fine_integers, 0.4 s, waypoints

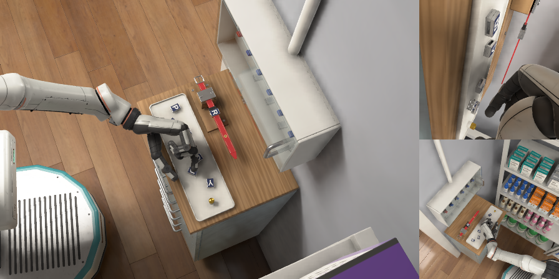R 689 -41 53, 26 -89 -37, 95 30 -6, 22, tips 21 36 177, 21 97 178, 9 61 105, -14 57 94, -31 56 84. Base. Camera 652 -423 1361, 9 33 -94, 99 -16 4
68905,-4094,5259,11842,16807,-8721,2241,2084,3565,17686,2147,9724,17812,928,6146,10485,-1424,5688,9371,-3051,5562,8408,0,0,0

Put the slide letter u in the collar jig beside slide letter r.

70052,-3338,5992,15187,15738,-9641,2217,2031,3606,17685,2131,9699,17809,912,6128,10448,-1434,5714,9340,-3042,5617,8368,10,-16,0
